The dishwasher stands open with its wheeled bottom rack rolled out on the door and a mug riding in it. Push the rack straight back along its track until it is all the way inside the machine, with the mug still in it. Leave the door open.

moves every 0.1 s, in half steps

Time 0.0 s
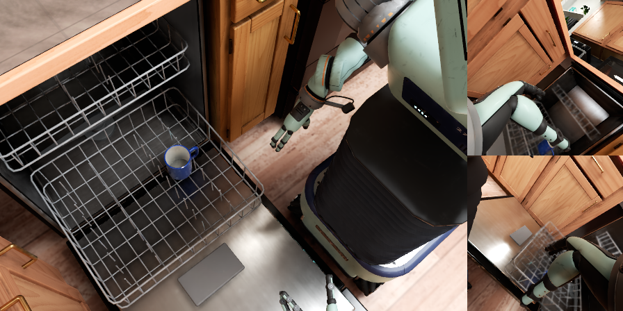C564 R543743382500600500423500436081t513490603i518589604m503590605e610675446 L544725286465491593594497535081t513510603i518411604m503411605e645697249

R501498501 L501496501
Re505504491
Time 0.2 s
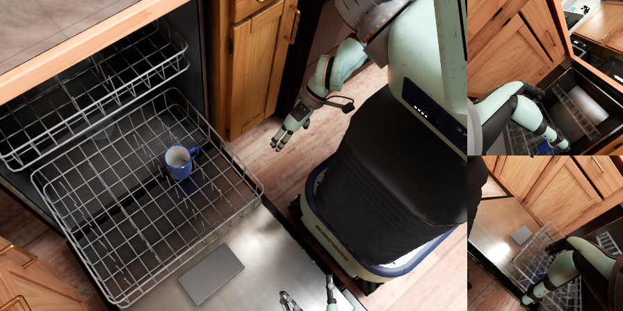C564 R543743382500600500423500436081t513490603i518589604m503590605e610675446 L544725286465491593594497535081t513510603i518411604m503411605e645697249

Re517506478
Rt500502501i500498501m500498500e520506475
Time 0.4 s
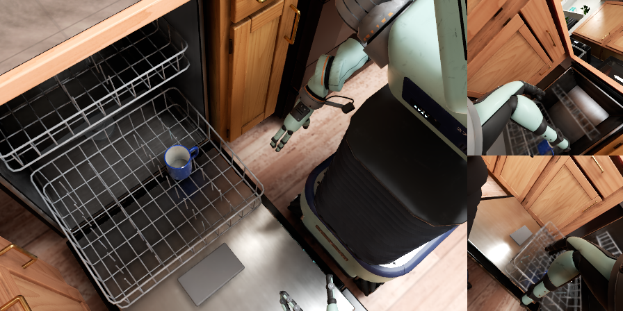C564 R543743382500600500423500437081t513490603i518589604m503590605e612675444 L544725286465491593594497535081t513510603i518411604m503411605e645697249

R499498499496504499500t500507501i500493501m500492500 L500498500
R497500497491508495500t500511501i500489501m500488500
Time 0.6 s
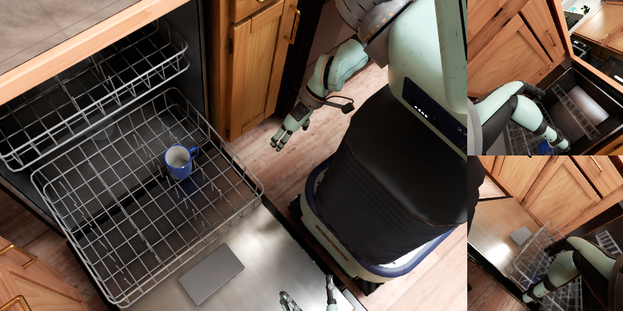C564 R543743382500600499422500437081t513492604i518586605m503587605e613676442 L544725286465491593594497535081t513510603i518411604m503411605e645697249

R494504495487512491500t500513500i500488500m500488500
R491506492482516487500t500512500i500489500m500488500
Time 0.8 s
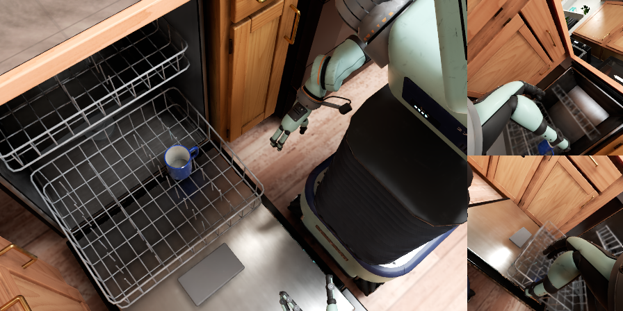C564 R542744380505600492418500442062t513502604i518576605m503577605e612677442 L544725286465491593594497535081t513510603i518411604m503411605e645697249

R491508489478520486500t500512500i500489500m500488500
R491508489475522486500t500513500i500488500m500488500
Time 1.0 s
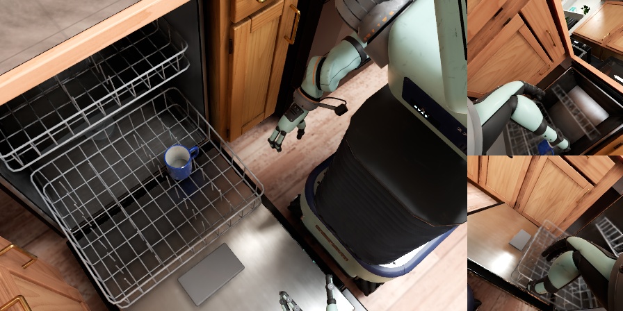C564 R541745379510598483414500449048t513509605i518570606m503570605e611678442 L544725286465491593594497535081t513510603i518411604m503411605e645697249

R491508489475522486500t500513500i500489500m500488500
R489510488476522484500t500511500i500488500m500488500
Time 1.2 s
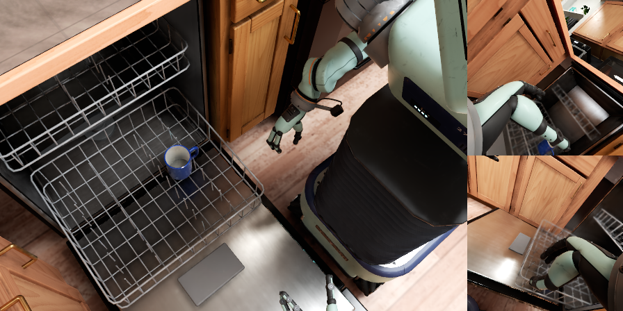C564 R540747377514595472410500457033t513517605i518563606m503563605e610680442 L544725286465491593594497535081t513510603i518411604m503411605e645697249

R491510486475522483500t500510500i500488500m500488500
R492510488475524483500t500508500i500494500m500495500
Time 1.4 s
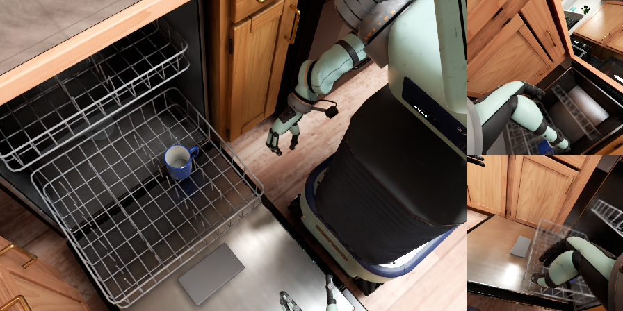C564 R539748375516592464407502463024t513521605i518557606m503557606e608682442 L544725286465491593594497535081t513510603i518411604m503411605e645697249

R491510489476524484500t500504500i500495500m500495500
R489510488476522484500t500503500
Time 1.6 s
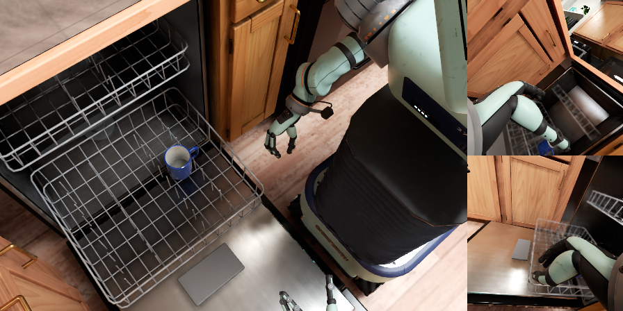C564 R538749373519586452404506473016t513525605i518554606m503554606e608683442 L544725286465491593594497535081t513510603i518411604m503411605e645697249

R491512486476522484500t501505498i500494498m500496499
R491514486476522484500t500502500i500499500m500499500
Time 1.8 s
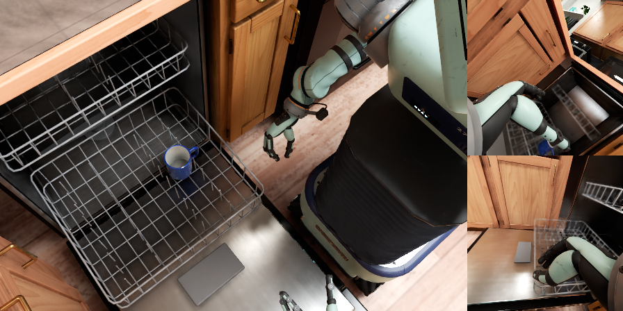C564 R537751371520580443402510481011t513527604i518550605m503552605e606685441 L544725286465491593594497535081t513510603i518411604m503411605e645697249

R491512486475522483500
R494512486475522483500
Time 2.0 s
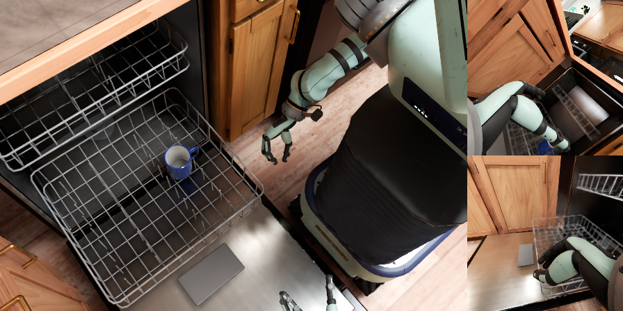C564 R536752369519572434402515488012t513527604i518552606m503552605e605686441 L544725286465491593594497535081t513510603i518411604m503411605e645697249

R492514485476522484500i500501500
R491514484476522484500
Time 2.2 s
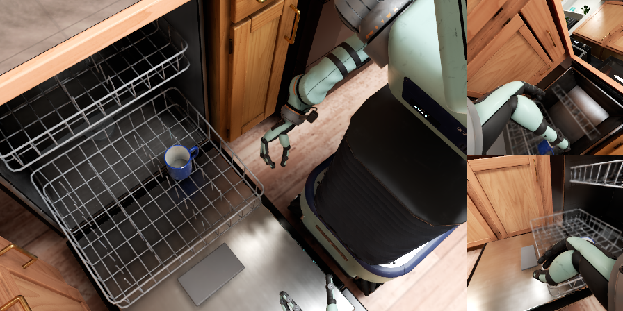C564 R535754367518564426402521495013t513527605i518552606m503552605e604688440 L544725286465491593594497535081t513510603i518411604m503411605e645697249

R491514484475522483500
R491516484476522481500
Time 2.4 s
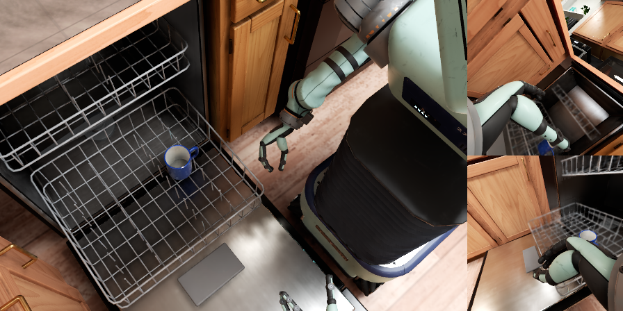C564 R533755365515556418404527501013t513526605i518552605m503552605e602690440 L544725286465491593594497535081t513510603i518411604m503411605e645697249

R491516484476522481500
R492516482476522481500
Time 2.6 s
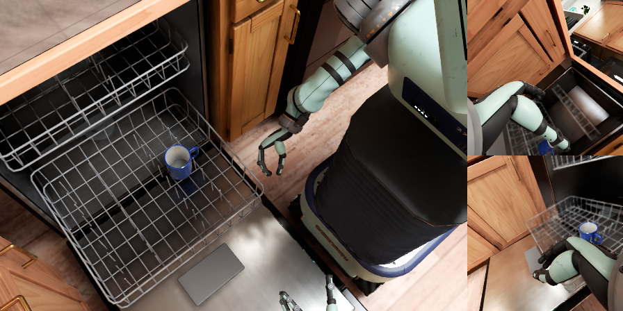C564 R532757363512547412406535506013t513526605i518552605m503552605e599692440 L544725286465491593594497535081t513510603i518411604m503411605e645697249

R492518482479522481500
R490518481479520481500
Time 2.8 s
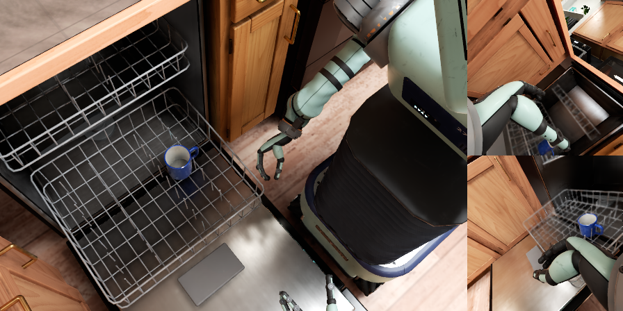C564 R531759360507538408410542511013t513526605i518552605m503552605e598694439 L544725286465491593594497535081t513510603i518411604m503411605e645697249

R490518478478520480500
R490520478478522480500
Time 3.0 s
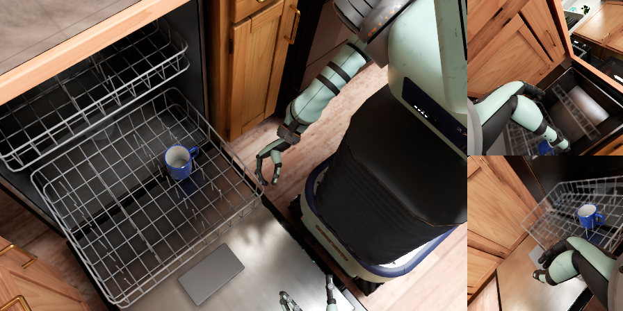C564 R530761357502529404415551514013t513526605i518552605m503552605e594696438 L544725286465491593594497535081t513510603i518411604m503411605e645697249

R490520478478522480500
R490522475479522478500
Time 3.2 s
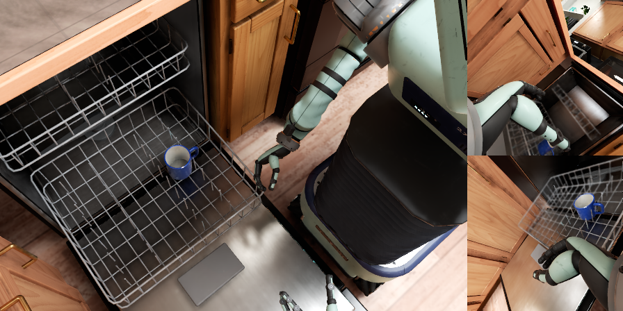C564 R528763355496521402420558516013t513526605i518552605m503552605e589698439 L544725286465491593594497535081t513510603i518411604m503411605e645697249

R487524475482522478500e458524489
R489526474483522477500e464526484
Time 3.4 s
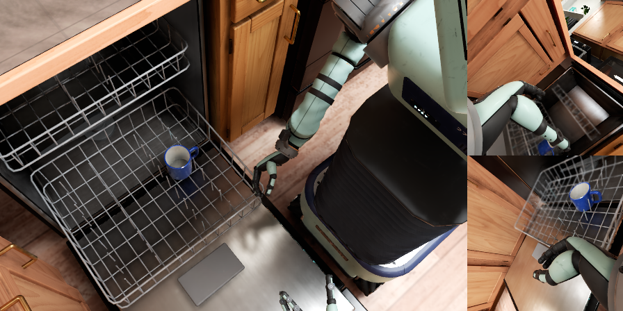C564 R526766351489515402427566518013t513526605i518552605m503552605e584701438 L544725286465491593594497535081t513510603i518411604m503411605e645697249

R489528471485522475500e479528470
R487530470486524477500e481528464
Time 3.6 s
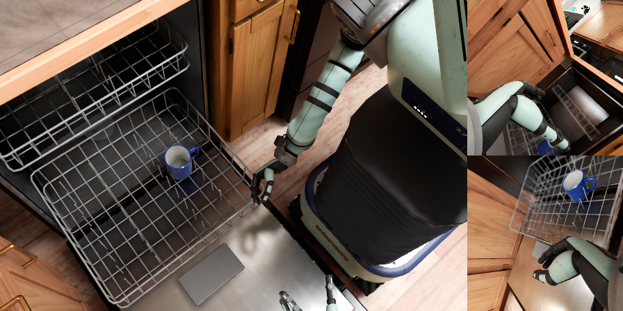C564 R524769348481510402436574520013t513526605i518552605m503552605e582704435 L544725286465491593594497535081t513510603i518411604m503411605e645697249

R485532465492526476500
R482534463497528476500
